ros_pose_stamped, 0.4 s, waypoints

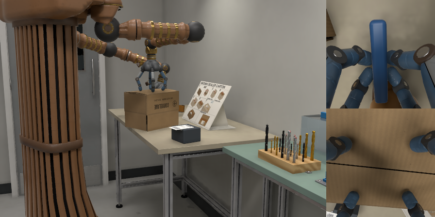R 559 -64 245, 0 0 -100, 78 -63 0, 120, tips 0 -70 179, 70 0 179, 0 70 179, -70 0 179. L 776 124 84, -27 8 -96, -45 87 20, 26, tips 0 22 177, 23 -4 177, 3 -23 178, -21 3 177. Base. Camera -976 -1622 467, 72 68 -16, 69 -73 0
right_pose: {position: {x: 0.5594, y: -0.0642, z: 0.2453}, orientation: {x: 0.903, y: 0.430, z: 0.002, w: 0.001}}
right_gripper: {position: 0.1202}
right_thumb: {thumb_x: 0.0000, thumb_y: -0.0701, thumb_z: 0.1789}
right_index: {index_x: 0.0703, index_y: 0.0005, index_z: 0.1788}
right_middle: {middle_x: -0.0001, middle_y: 0.0697, middle_z: 0.1787}
right_ring: {ring_x: -0.0700, ring_y: 0.0002, ring_z: 0.1788}
left_pose: {position: {x: 0.7760, y: 0.1238, z: 0.0839}, orientation: {x: 0.241, y: -0.960, z: -0.074, w: 0.120}}
left_gripper: {position: 0.0259}
left_thumb: {thumb_x: 0.0000, thumb_y: 0.0222, thumb_z: 0.1770}
left_index: {index_x: 0.0233, index_y: -0.0038, index_z: 0.1766}
left_middle: {middle_x: 0.0029, middle_y: -0.0234, middle_z: 0.1778}
left_ring: {ring_x: -0.0212, ring_y: 0.0028, ring_z: 0.1772}
base: {forward: 0.0000, left: 0.0000, turn_left: 0.000}

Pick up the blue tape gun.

right_pose: {position: {x: 0.5590, y: -0.0647, z: 0.2428}, orientation: {x: 0.904, y: 0.427, z: 0.001, w: 0.001}}
right_gripper: {position: 0.1195}
right_thumb: {thumb_x: 0.0000, thumb_y: -0.0691, thumb_z: 0.1791}
right_index: {index_x: 0.0695, index_y: 0.0004, index_z: 0.1788}
right_middle: {middle_x: -0.0002, middle_y: 0.0697, middle_z: 0.1791}
left_pose: {position: {x: 0.7021, y: 0.1462, z: 0.1234}, orientation: {x: 0.238, y: -0.962, z: -0.019, w: 0.131}}
left_gripper: {position: 0.0115}
left_thumb: {thumb_x: 0.0010, thumb_y: 0.0056, thumb_z: 0.1674}
left_index: {index_x: -0.0007, index_y: 0.0114, index_z: 0.1615}
left_middle: {middle_x: -0.0060, middle_y: 0.0027, middle_z: 0.1617}
left_ring: {ring_x: 0.0009, ring_y: -0.0092, ring_z: 0.1632}
base: {forward: -0.0001, left: 0.0003, turn_left: 0.000}
